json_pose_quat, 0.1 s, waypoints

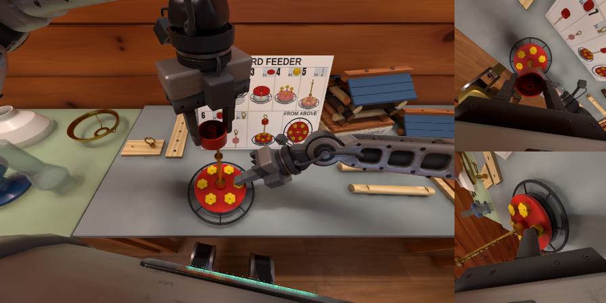R 311 13 73, -13 75 -65, 13 -64 -76, 0. L 307 73 249, 0 1 -100, 64 -77 0, 53. Base. Head 10 52. Camera 114 12 443, 61 10 -78, 17 -99 0
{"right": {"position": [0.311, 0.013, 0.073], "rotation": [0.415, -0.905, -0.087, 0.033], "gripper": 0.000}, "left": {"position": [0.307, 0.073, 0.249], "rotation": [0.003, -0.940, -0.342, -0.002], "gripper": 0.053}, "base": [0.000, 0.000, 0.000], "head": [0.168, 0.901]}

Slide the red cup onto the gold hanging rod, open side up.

{"right": {"position": [0.311, 0.011, 0.065], "rotation": [0.407, -0.909, -0.087, 0.036]}, "left": {"position": [0.304, 0.067, 0.246], "rotation": [-0.002, -0.940, -0.342, 0.003], "gripper": 0.043}, "head": [0.167, 0.899]}
